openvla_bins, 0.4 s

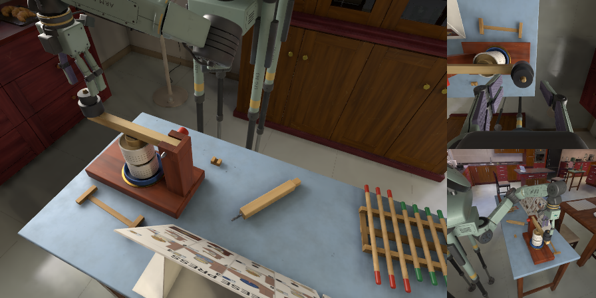R -353 -169 665, -3 66 75, -90 -34 27, 71. Base. Camera 1518, 3 -67 -75

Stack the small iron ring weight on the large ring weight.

163 100 147 128 128 128 151 128 128 128
